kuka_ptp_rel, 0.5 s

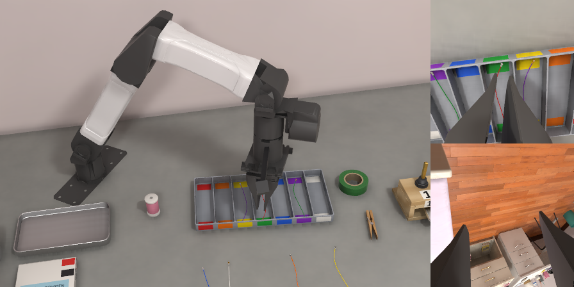R joints -9 -26 130 43 85 28, 316 -306 877, 55 0 -84, 49 81 32, 75. L joints -11 33 79 70 85 90, 472 322 814, 0 -8 -100, -98 -20 2, 12. Camera 821 -449 1668, -39 67 -63, 89 46 -6

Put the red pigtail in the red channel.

L: PTP_REL {A1 -0.64, A2 0.00, A3 4.83, A4 -5.46, A5 0.16, A6 -1.23}
